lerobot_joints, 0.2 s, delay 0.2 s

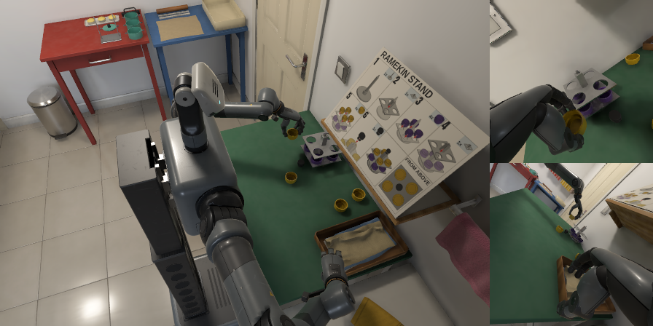R joints -25 107 -28 123 12 24 34, 377 -293 96, 21 18 -96, 39 89 25, 58, tips 17 10 124, 27 84 125, 6 84 124, -16 84 121. L joints -9 55 -6 126 40 -60 33, 505 314 131, 4 -14 -99, -100 4 -5, 45, tips 17 -17 123, 26 -78 124, 6 -80 124, -15 -74 121. Torso joints 720. Base. Camera 5 -607 1148, 18 62 -77, 95 -30 -1
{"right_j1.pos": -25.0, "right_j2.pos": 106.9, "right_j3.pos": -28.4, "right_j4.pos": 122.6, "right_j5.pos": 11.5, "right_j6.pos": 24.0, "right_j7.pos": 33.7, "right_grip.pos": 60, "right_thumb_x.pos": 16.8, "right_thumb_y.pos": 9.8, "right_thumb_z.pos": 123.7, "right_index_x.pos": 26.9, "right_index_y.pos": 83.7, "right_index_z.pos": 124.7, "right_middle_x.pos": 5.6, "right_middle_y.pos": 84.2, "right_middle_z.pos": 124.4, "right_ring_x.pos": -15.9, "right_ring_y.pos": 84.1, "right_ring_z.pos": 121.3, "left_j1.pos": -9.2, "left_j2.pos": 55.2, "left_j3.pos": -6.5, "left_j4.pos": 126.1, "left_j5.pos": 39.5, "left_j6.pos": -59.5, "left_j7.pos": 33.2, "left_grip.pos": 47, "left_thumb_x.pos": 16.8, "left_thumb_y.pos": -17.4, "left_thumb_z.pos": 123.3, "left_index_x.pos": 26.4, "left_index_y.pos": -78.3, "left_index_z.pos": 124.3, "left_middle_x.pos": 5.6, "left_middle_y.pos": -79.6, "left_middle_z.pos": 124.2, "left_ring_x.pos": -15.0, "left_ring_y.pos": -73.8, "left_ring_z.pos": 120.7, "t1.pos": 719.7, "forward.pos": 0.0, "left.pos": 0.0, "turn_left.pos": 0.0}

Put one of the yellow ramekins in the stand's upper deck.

{"right_j1.pos": -25.1, "right_j2.pos": 107.0, "right_j3.pos": -28.3, "right_j4.pos": 122.6, "right_j5.pos": 11.8, "right_j6.pos": 24.1, "right_j7.pos": 33.5, "right_grip.pos": 60, "right_thumb_x.pos": 16.8, "right_thumb_y.pos": 9.5, "right_thumb_z.pos": 123.7, "right_index_x.pos": 26.6, "right_index_y.pos": 83.9, "right_index_z.pos": 124.7, "right_middle_x.pos": 5.6, "right_middle_y.pos": 84.4, "right_middle_z.pos": 124.4, "right_ring_x.pos": -15.6, "right_ring_y.pos": 84.3, "right_ring_z.pos": 121.3, "left_j1.pos": 4.1, "left_j2.pos": 53.7, "left_j3.pos": -12.5, "left_j4.pos": 116.2, "left_j5.pos": 41.1, "left_j6.pos": -60.9, "left_j7.pos": 32.4, "left_grip.pos": 31, "left_thumb_x.pos": 17.7, "left_thumb_y.pos": -26.1, "left_thumb_z.pos": 122.6, "left_index_x.pos": 25.4, "left_index_y.pos": -71.7, "left_index_z.pos": 123.5, "left_middle_x.pos": 5.6, "left_middle_y.pos": -76.5, "left_middle_z.pos": 124.2, "left_ring_x.pos": -15.0, "left_ring_y.pos": -72.8, "left_ring_z.pos": 120.8, "t1.pos": 719.7, "forward.pos": 0.0, "left.pos": 0.0, "turn_left.pos": 0.0}
